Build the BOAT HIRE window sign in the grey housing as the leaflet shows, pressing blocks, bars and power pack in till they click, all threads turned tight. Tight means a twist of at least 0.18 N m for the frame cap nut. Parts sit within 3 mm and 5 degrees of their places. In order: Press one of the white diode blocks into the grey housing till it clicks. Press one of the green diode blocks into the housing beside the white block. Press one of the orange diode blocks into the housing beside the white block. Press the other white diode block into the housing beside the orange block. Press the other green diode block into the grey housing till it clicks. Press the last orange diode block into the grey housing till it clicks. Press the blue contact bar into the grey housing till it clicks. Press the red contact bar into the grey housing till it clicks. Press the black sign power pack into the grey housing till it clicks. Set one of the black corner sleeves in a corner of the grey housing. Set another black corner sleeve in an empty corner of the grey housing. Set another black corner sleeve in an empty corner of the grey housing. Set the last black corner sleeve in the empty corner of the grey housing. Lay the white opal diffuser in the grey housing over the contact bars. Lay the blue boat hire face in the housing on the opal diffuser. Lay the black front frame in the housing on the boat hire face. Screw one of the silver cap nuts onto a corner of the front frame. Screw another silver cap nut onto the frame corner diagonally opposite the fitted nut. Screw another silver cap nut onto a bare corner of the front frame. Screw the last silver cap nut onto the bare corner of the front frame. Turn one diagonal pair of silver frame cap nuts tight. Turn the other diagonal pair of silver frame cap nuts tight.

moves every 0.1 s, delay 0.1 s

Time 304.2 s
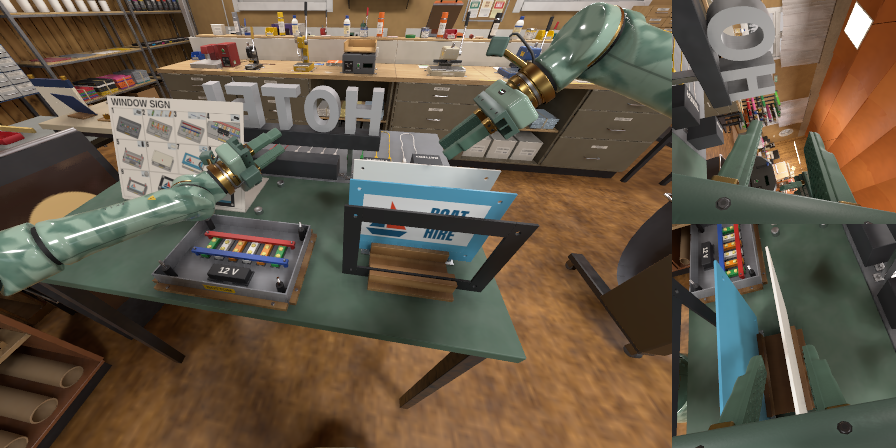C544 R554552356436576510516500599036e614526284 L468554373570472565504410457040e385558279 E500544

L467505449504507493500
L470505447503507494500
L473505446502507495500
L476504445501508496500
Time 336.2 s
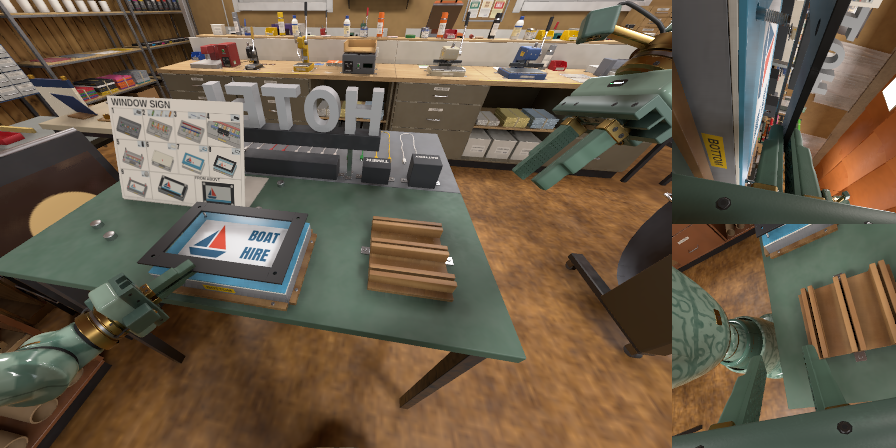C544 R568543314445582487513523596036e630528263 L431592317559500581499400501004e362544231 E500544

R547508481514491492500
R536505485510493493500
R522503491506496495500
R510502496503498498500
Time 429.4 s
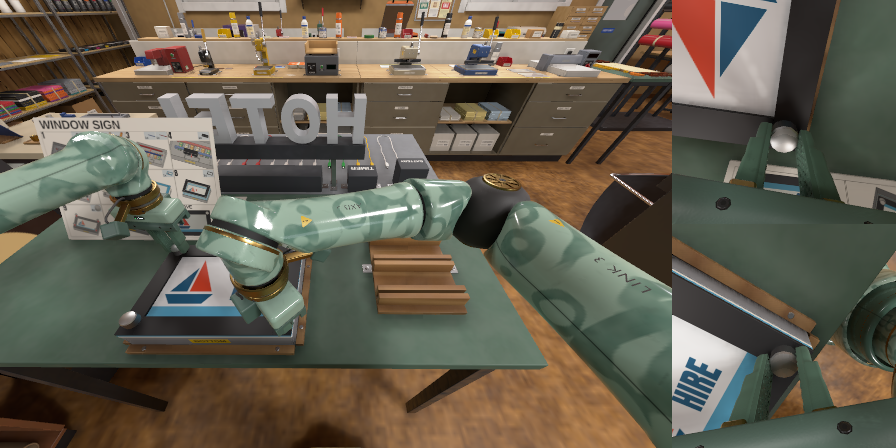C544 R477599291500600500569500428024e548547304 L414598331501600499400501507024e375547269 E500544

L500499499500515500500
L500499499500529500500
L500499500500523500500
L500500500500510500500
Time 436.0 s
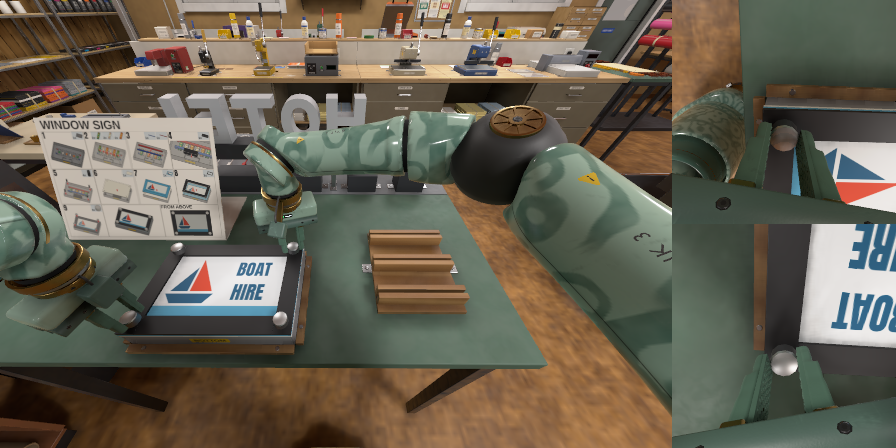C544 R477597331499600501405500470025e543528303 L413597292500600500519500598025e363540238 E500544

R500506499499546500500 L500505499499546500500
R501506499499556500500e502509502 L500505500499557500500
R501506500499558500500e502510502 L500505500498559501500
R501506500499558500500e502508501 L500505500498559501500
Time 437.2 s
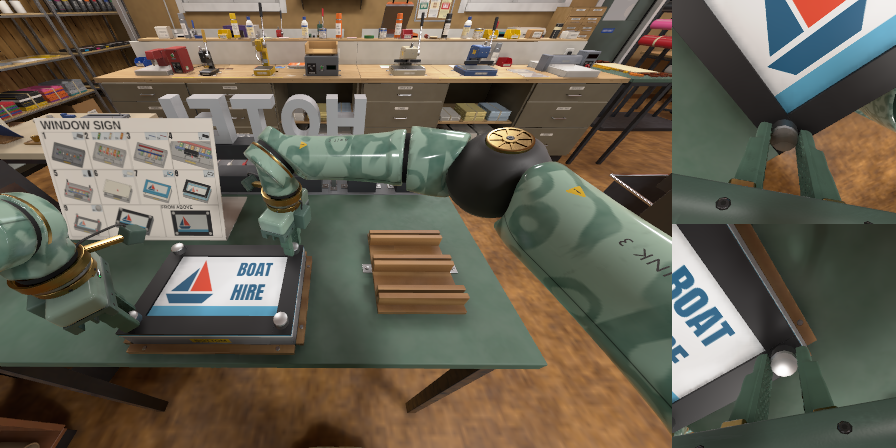C544 R477598331499600501541499591024e544533303 L413597292500600500558500419025e363541238 E500544

R502506498498559499500 L500505500499559501500
R501506498498558500500 L501505499499559501500
R501506498498558500500e502513501 L501505499499559500500
R501506498499558499500 L501505499498559500500
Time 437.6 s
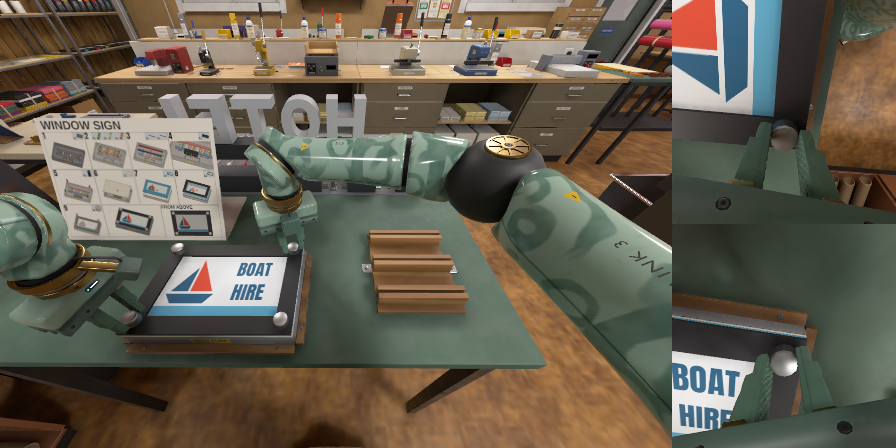C544 R477598331499600501596501527024e544536304 L413597292500600500476500403025e363541238 E500544

R501506498499558500500 L501505499498559500500
R501506498499559500500 L500505499498559500500
R501506498498559500500 L500505499499558500500
R501506498498559500500 L500505499499559500500
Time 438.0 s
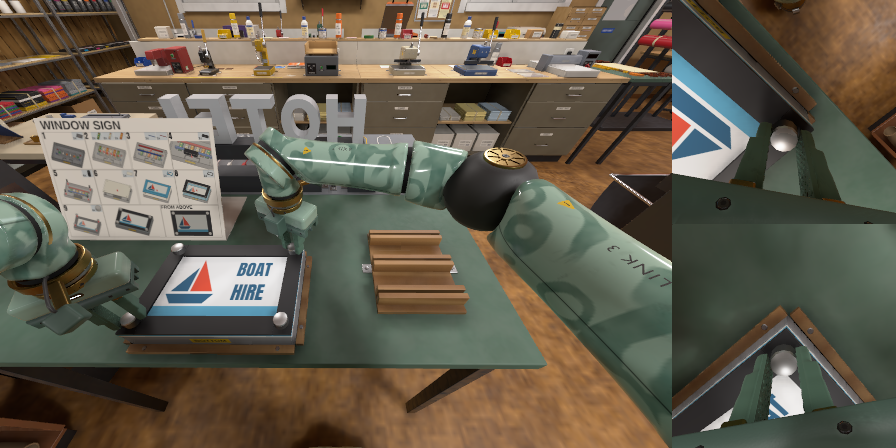C544 R477598331499600502583502445024e545539304 L413597292500600500410500457025e363541238 E500544

R501506498498558500500 L500505499498559500500
R501506498498558500500 L500505499498559501500
R501506498498558500500 L500505499499559501500
R501506498499558500500e498516500 L500505499499559500500
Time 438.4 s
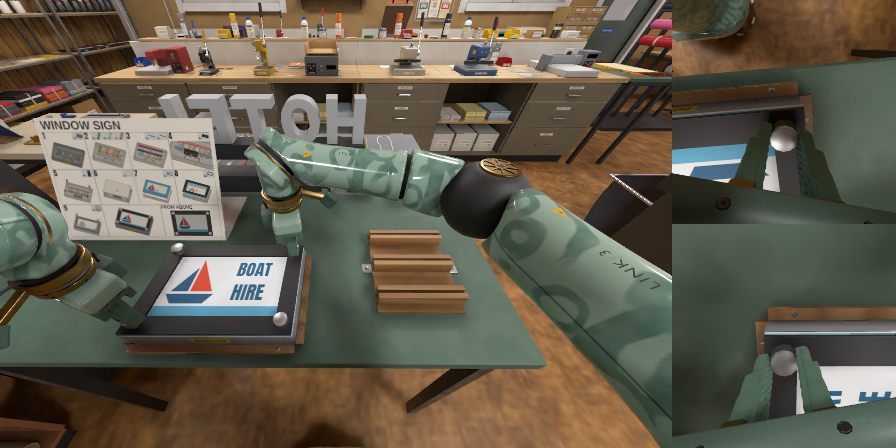C544 R477598331499600502511502401024e545542304 L413598292500600500409500542025e363541238 E500544

R501506498499555500510 L500505499499555500510e499499501
R501506498498538500500 L500505499499538500500e499498501
R501505499498519500500 L500504499499519500500e499499501
R500500500500507500500 Le499499501
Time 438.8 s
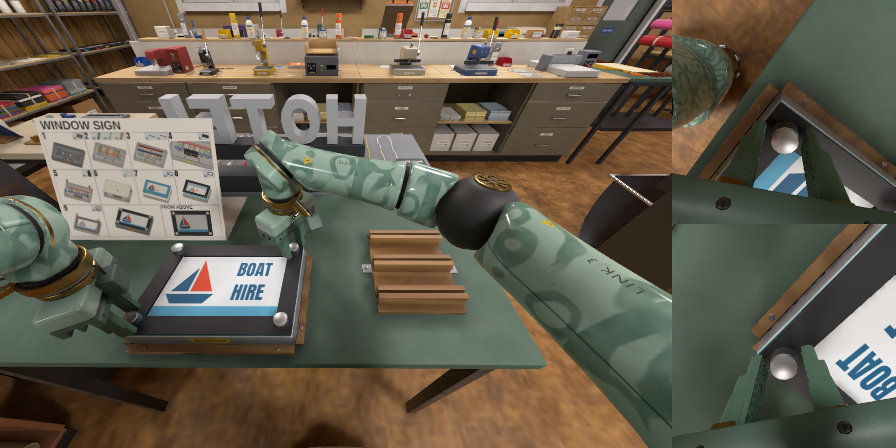C544 R477600330500600501441501419034e545547303 L413599291500600500462500592035e363541238 E500544

L500499499
L500500499500500500500
L500500500
hold
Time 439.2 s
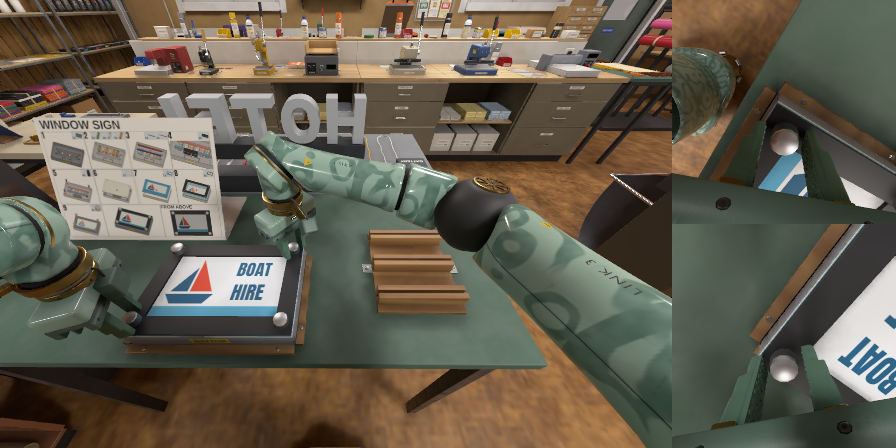C544 R477599330500600501436501423034e545548303 L413599291500600500467500594035e363541238 E500544

hold
hold
R500500499500475500500 L500500499500476500500
R500500500500451500500 L500500500501451500500
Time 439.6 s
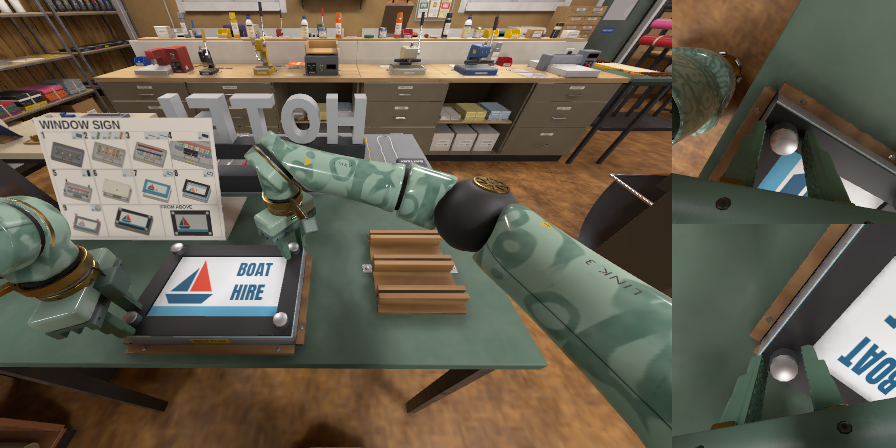C544 R477599330500600501440500420034e545548303 L413599291500600499463501593035e363541238 E500544

R500500500500442500500 L500500500501442500500
R500499500500442500500 L500500499501442500500
R500499500500442500500 L500500499501442500500
R500500499500442500500 L501499500501441500500
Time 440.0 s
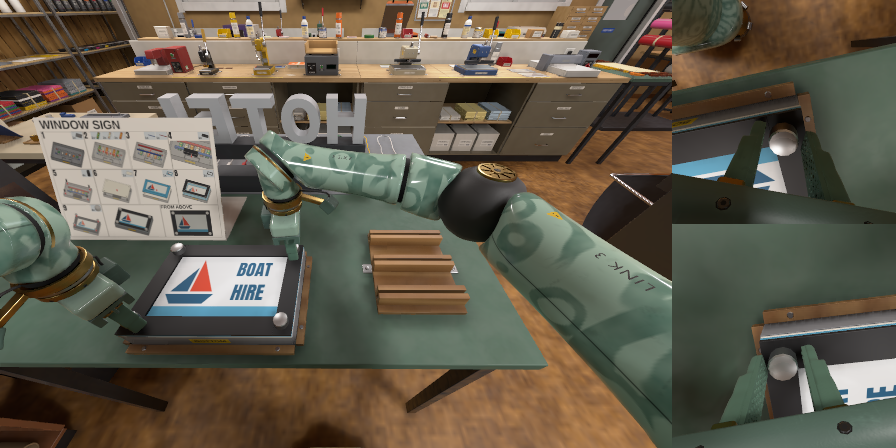C544 R477599330500600500522500402034e545543304 L413599291500600500405500532035e363541238 E500544

R500500499501441500500 L501499500500441500500
R501499500501441500500 L500500499500442500500
R501499500500442500500 L500500499501442500500
R500500500500442500500 L500500500501441500500
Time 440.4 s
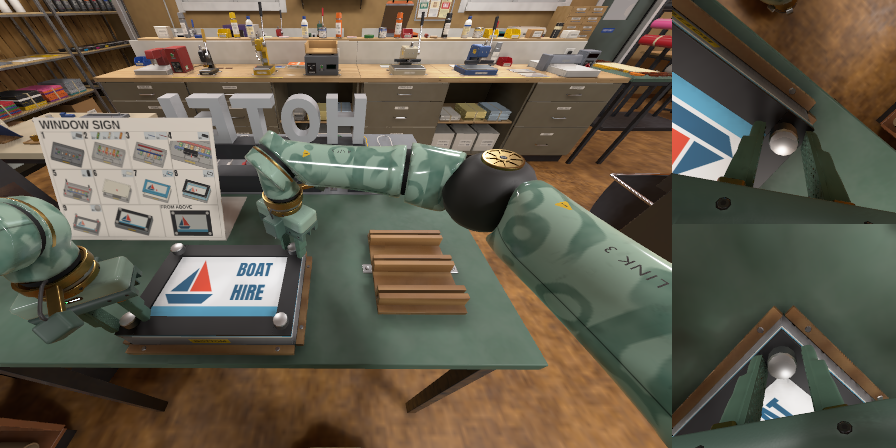C544 R477599330500600500589500455034e545539304 L413599291500600499415500448035e363541238 E500544

R500500499500441500500 L500500500501441500500
R500499499501441500500e500496500 L500500500501442500500
R500499499501442500500 L501500499501442500500
R500500500500442500500 L501499499500441500500
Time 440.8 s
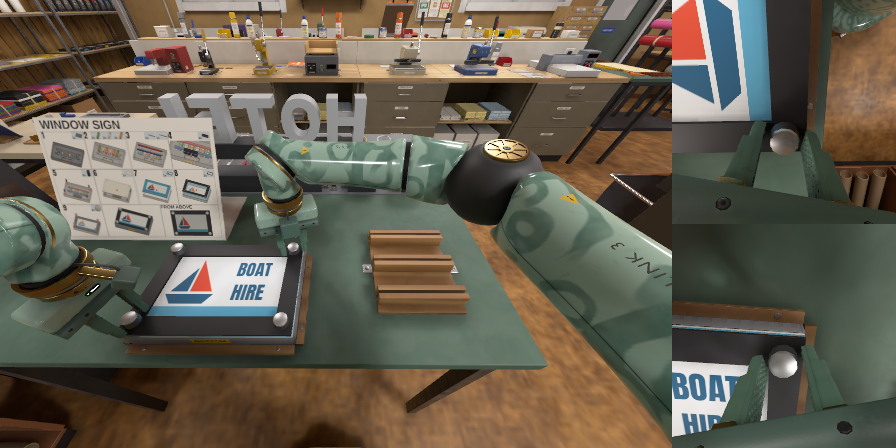C544 R477599330500600500592500540034e545536303 L413599291500600500486500401035e363541238 E500544

R500500500500441500500 L500499499500441499500
R500500500500441500500 L500500500501442500500
R500499499500442500500 L500500500501442500500
R500499500500442500500 L500500500501441500500e499498501
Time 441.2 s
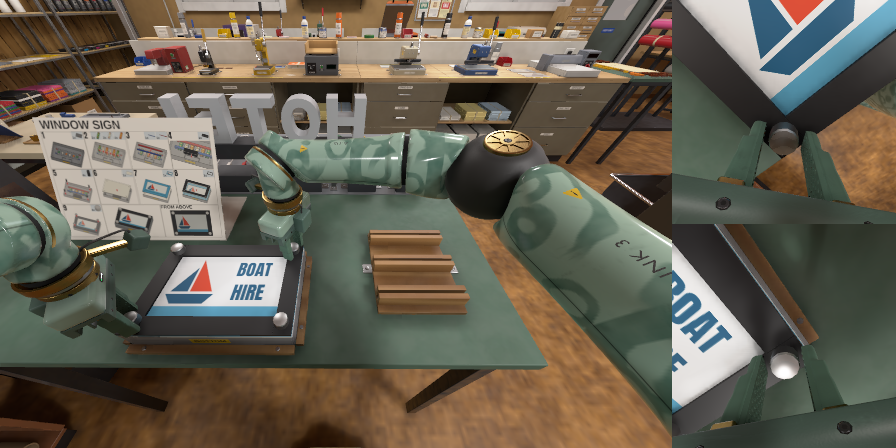C544 R477600330500600500527500596034e544534303 L413599291500600500567500426035e363541238 E500544

R501499500501441500500 L500500499501441500500
R501500499501441500500 L501499499501441500500
R500500500500442500500 L501499499501442499500
R500500500500442499500 L500500500501442499500
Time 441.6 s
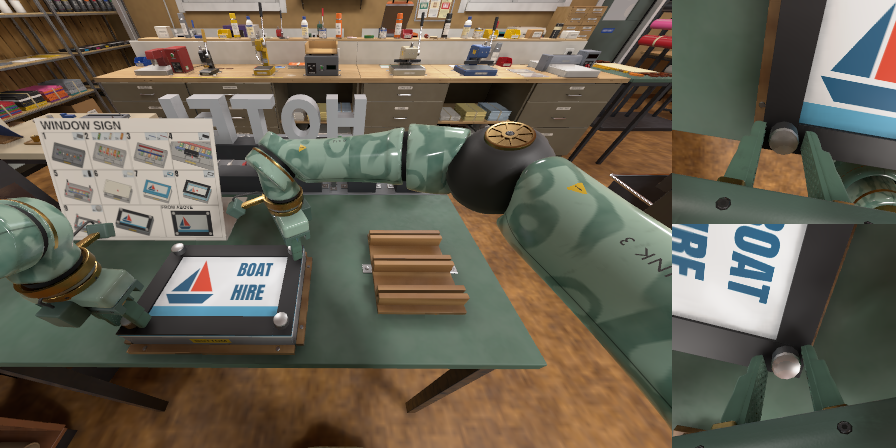C544 R477600330500600500443500582034e543531303 L413599291500600500600500506035e363541238 E500544

R500499500500442500500 L500500500500441499500
R500499499500441500500 L500499500500441500500
R500500499500441500500e502500500 L501499500501442500500
R500500499500445500484 L501500499501445500483e499499500
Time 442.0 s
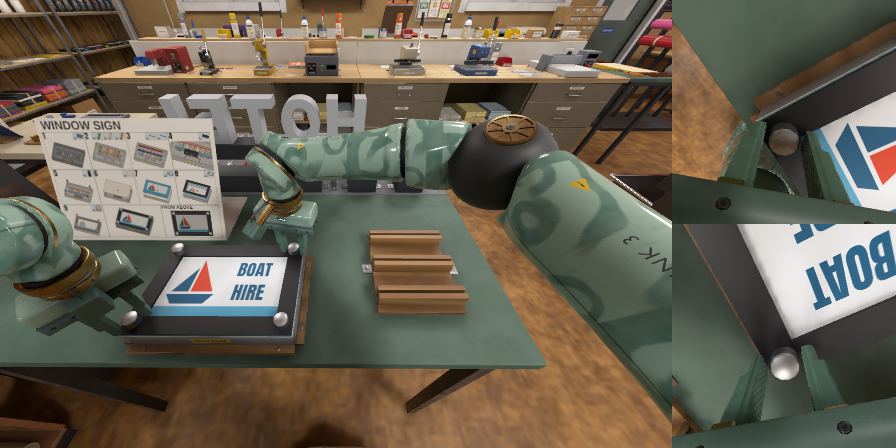C544 R477600331500600500400500509034e543530302 L413599292500600499559500581035e363541238 E500544

R500499500500463500500 L500500499500463500500
R500499500501482500500 L500499500500482500500
hold
hold
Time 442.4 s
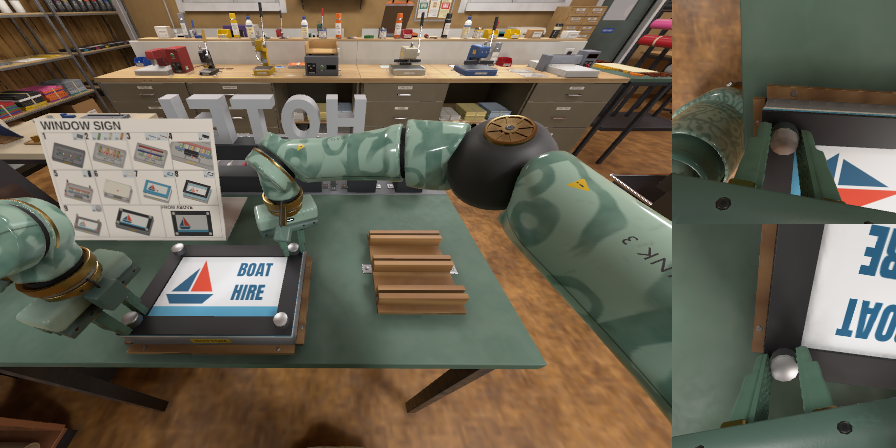C544 R477600331500600500407500463024e542530302 L413599292500600499516501599025e363541239 E500544

R500499500500500500492 L500499500500500500490
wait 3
R500499499500524500500 L500499499500525500500
R500499499500549500500 L500499499500549500500
R500499499500558500500 L500499500499557500500
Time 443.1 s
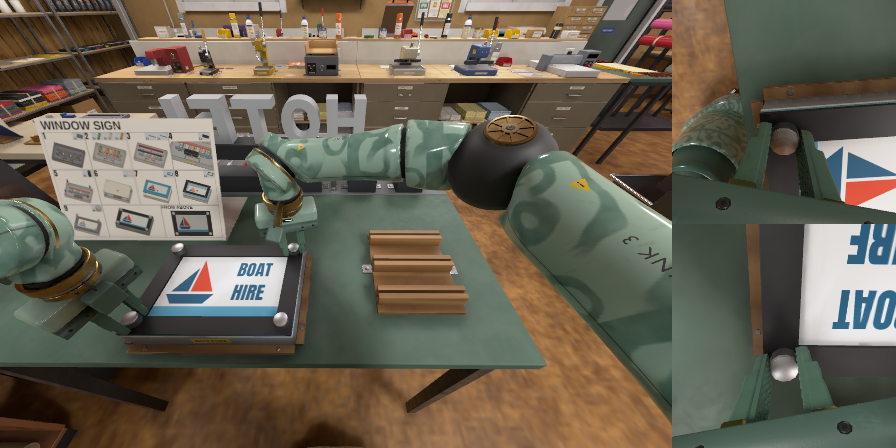C544 R477600330500600500401500486024e543530302 L413599291500600500540500591025e363541238 E500544

R501499500499558500500 L500499500499558500500
R501499499499559500500 L500499500499559500500
R501499499500559500500 L500499500499559501500
R501499499500559500500 L500499500499559501500
